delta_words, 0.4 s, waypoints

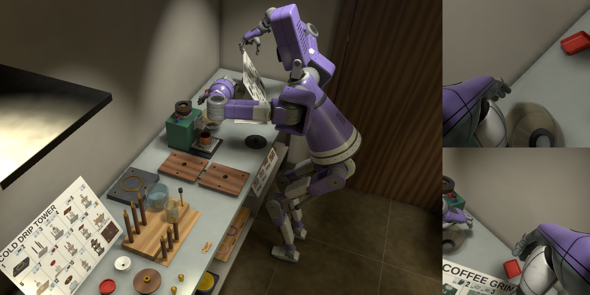R 161 929 1937, 0 100 0, -97 0 25, 61, tips 15 9 125, 24 84 125, 7 85 126, -10 41 66. L -37 1182 1775, 0 100 0, 78 0 -62, 96, tips 14 26 114, 21 -121 114, 4 -122 115, -12 -122 112. Base. Camera 1313, 0 64 77, 100 -1 0

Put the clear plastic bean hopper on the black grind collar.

R right 0 ccw 1 open 1t500499500i500499500r500500500 L left 2 down 28 near 3t501500500i500500500m500501501r500502501 B500500500
